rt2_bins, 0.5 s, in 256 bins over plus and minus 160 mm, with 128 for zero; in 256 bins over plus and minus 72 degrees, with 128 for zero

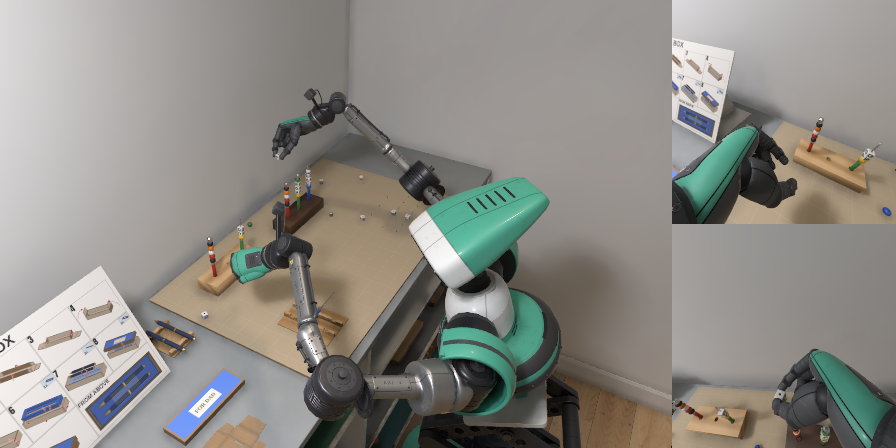R 694 -348 272, 25 65 -72, 91 -41 -6, 3, tips 16 34 124, 16 59 126, 6 44 67, -10 41 60, -22 41 54. L 653 20 162, 28 -59 -76, -89 -46 3, 12, tips 15 -28 125, 15 -65 126, 6 -44 74, -10 -40 66, -22 -39 59. Base. Camera 158 1044 1092, 21 -78 -58, -97 -26 1

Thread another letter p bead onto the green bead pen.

0 127 216 122 126 124 134 255 128 126 129 127 130 128 128 129 127 128 129 126 128 129 127 128 128 128 128 128 128 224 128 128 128 128 128 128 128 128 128 128 128 128 128 128 128 128 128 128
